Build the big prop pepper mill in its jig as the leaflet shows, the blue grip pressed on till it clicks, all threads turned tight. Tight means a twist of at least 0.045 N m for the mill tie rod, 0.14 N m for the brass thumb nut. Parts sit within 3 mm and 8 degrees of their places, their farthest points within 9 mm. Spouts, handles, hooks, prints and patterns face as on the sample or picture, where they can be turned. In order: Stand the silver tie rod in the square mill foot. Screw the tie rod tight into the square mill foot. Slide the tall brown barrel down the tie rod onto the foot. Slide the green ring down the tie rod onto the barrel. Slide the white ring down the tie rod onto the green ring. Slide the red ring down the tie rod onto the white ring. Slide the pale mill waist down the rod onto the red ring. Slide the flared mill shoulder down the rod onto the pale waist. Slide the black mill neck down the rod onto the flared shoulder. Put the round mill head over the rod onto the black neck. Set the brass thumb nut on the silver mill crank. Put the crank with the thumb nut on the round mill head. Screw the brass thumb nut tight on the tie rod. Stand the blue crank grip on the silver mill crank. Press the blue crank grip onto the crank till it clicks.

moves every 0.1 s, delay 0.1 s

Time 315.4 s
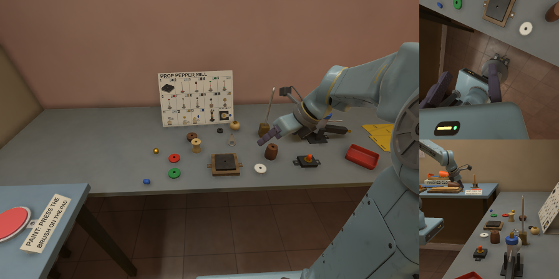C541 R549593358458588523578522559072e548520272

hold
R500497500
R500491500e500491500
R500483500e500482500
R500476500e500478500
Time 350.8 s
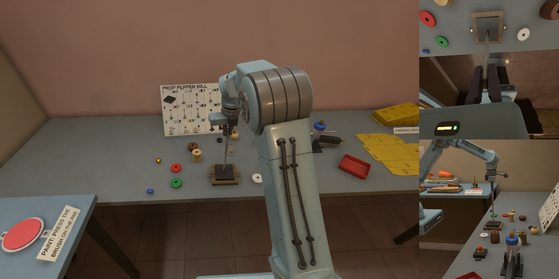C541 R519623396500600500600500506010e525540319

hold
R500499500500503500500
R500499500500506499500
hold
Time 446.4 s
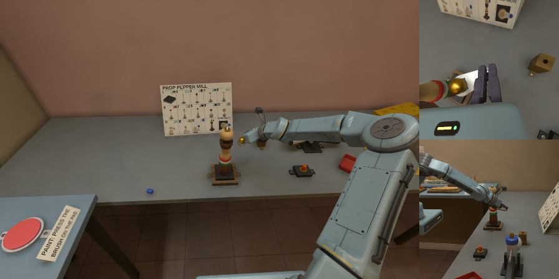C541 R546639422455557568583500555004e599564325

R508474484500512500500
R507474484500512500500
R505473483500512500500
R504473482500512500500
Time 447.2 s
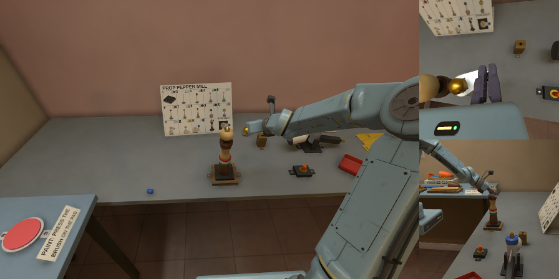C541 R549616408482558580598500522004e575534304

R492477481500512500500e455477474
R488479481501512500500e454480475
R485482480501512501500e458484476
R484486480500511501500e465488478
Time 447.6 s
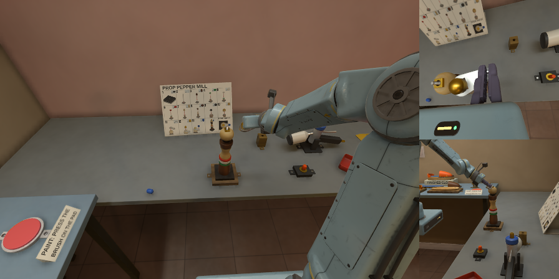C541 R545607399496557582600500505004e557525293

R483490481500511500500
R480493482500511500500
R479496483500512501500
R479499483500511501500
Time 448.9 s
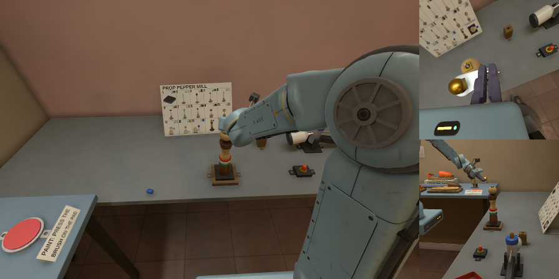C541 R530604387518557580598500478004e543523287

R505503525500498500500
R505502524500497500500
R503505518
R502509512
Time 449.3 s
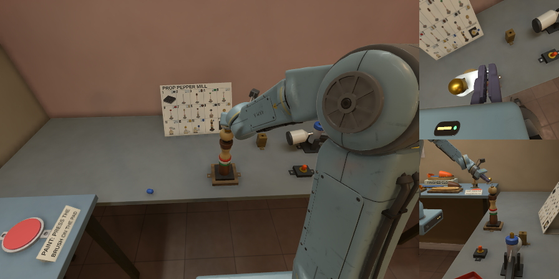C541 R532605397516558580598500481004e545525295

R500509506
R500508502
R500506499
R500504499
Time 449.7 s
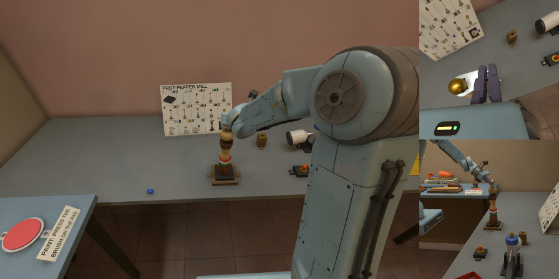C541 R532609399516558580598500481004e545527299

R500502500
hold
hold
hold
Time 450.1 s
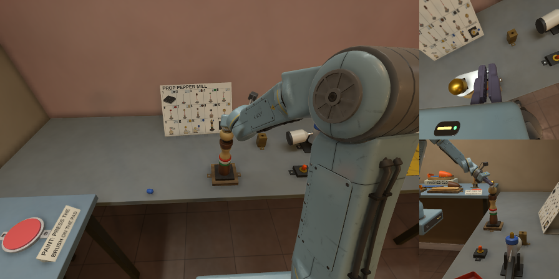C541 R532610399516558580598500481004e545527299

hold
R500501499
R500502498
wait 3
R499499500
R498500500500499500500
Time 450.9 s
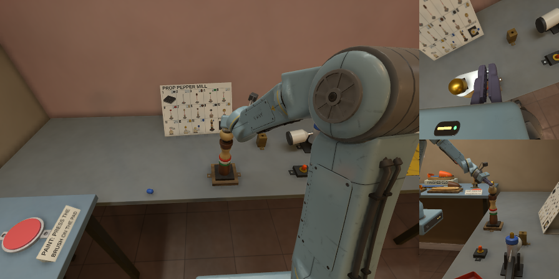C541 R532611399516558580598500481004e545527299

R499501500
R500503500
R500504500
R500504500
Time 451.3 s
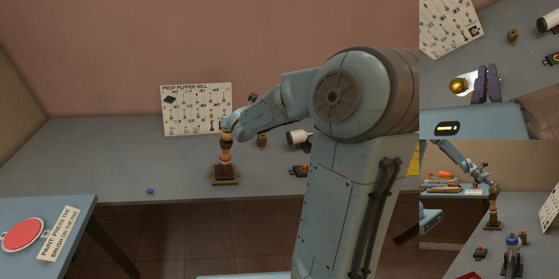C541 R532611399515558580598500482004e545527300

hold
hold
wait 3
R500501500
R500502500500500500514
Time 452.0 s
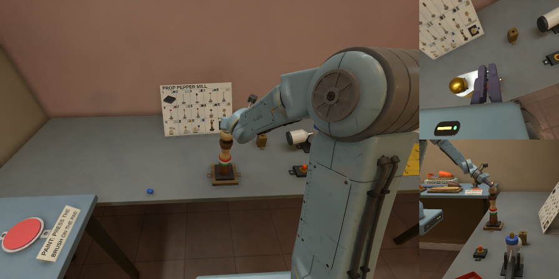C541 R532612399515558580598500482004e546527300

hold
hold
hold
hold
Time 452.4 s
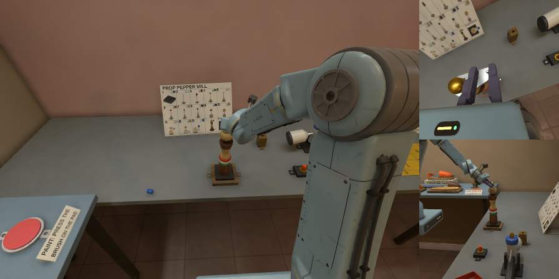C541 R532613399515558580598500482020e546527301

hold
R501500500
R501498498
R501488493
R499479489500499500532
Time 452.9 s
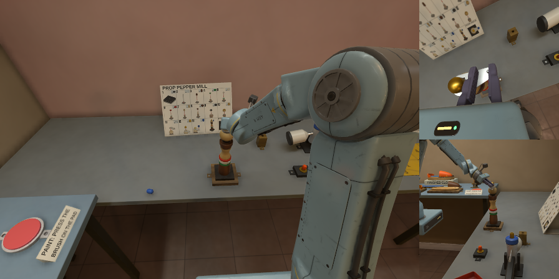C542 R532611398515558580598500482020e545526298

R497480490498493496500
R497487494496486492500
R497492498495481488500
R497493498495478486500
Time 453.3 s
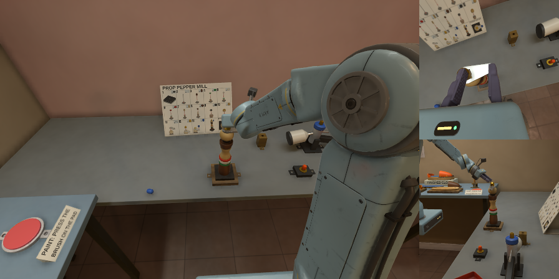C541 R531604395507560580599489500052e545524290

R496495499496476486500
R496494499497472483500
R494493499499464478500
R493493498501461475500
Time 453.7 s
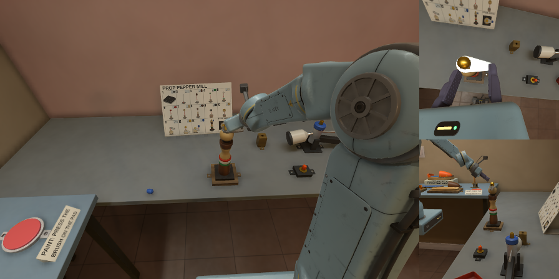C541 R529601394489564576584465542052e546523287

R496495498503467478500
R496496499504473483500
R496496499504476485500
R495496499505474483500
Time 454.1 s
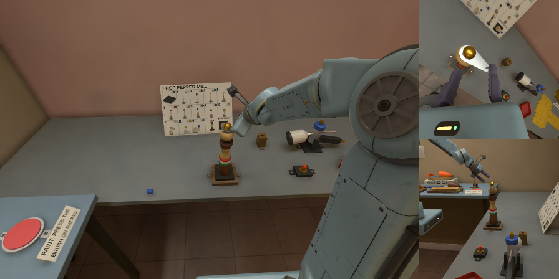C541 R527599393474565571546443568052e551523287

R494495498508469480500
R495495498510466478500
R495495497513464476500
R493495496515462474500
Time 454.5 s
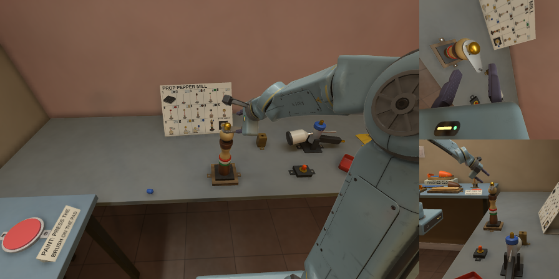C541 R525597392462565565490427567052e556523288

R493495496517459472500
R493495496518457471500
R493497495520457470500
R494500494521457471500
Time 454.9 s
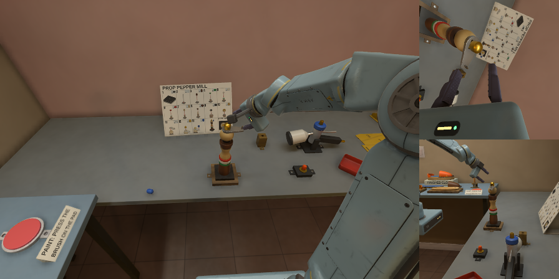C541 R522594390451567556429432519052e561525289

R496504495520457471500
R498507498520457471500
R499509500520456472500
R500509502520456473500
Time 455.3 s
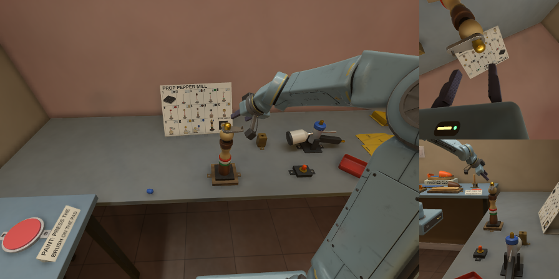C541 R521597389448573545418472451052e567527293

R500508503519455473500
R500507504518455473500
R501507504517454474500
R502507504515453474500
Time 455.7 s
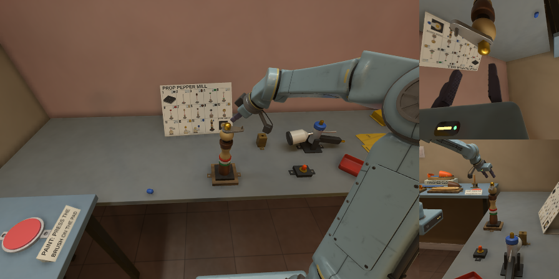C541 R521600391453582533467518407052e573532301

R502507504513452475500
R501506505512451475500
R502506505509450475500
R502506504506450476500
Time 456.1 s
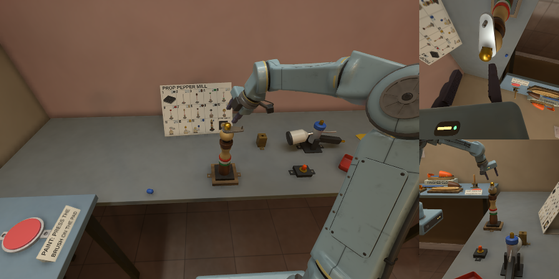C541 R522603393467593519545532417052e573537311

R503506504503451478500
R504505504501452479500
R503504503498455480500
R501504502496461483500
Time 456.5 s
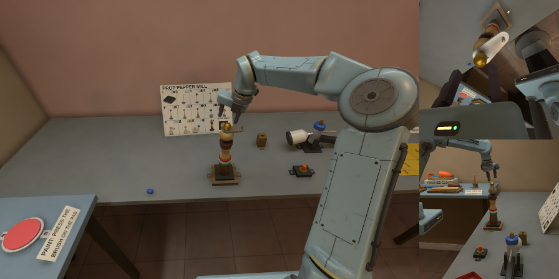C541 R523605394490599505595511469052e569543321

R501506503496473489500
R501509503497488495500
R501507503499496498500
hold
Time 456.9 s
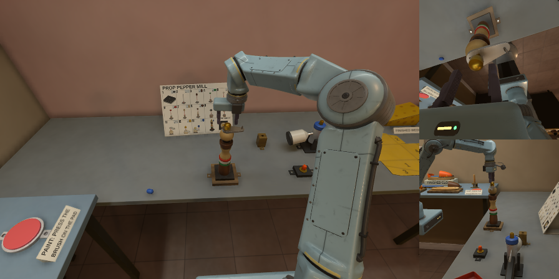C541 R523608395500600500600500494052e565545326

R500501500
hold
R500500500
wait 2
R500501500500500500492
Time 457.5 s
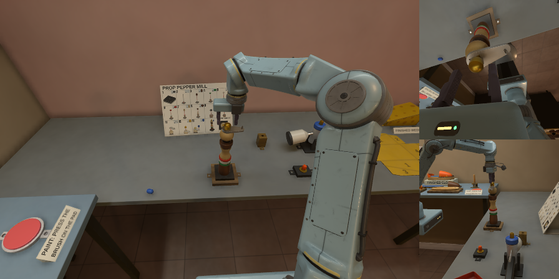C541 R523608395500600500600500495052e565545326

R498504500
R496508501
R496510501
R497509500500500500460
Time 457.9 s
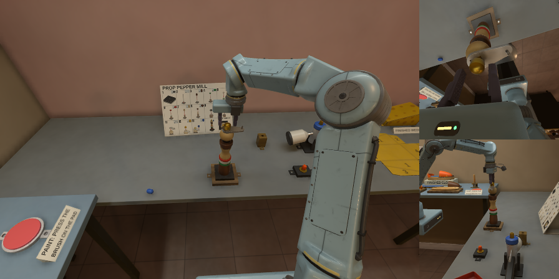C541 R522611396500600500600500495044e565546327

R496505500500500500460
R495502500500504500462
R497500498500522500500
R498500496501540500500
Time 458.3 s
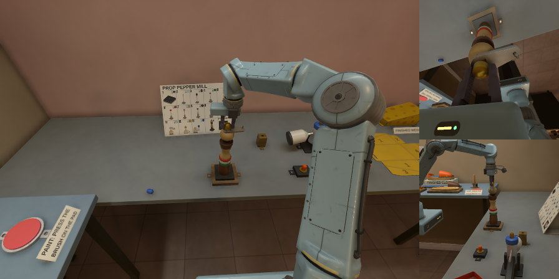C541 R521613396500600500599500488026e563546328

R497500496501550500500
R497500496501552500500
R496500496501551500500
R496500497501551500500e491494494
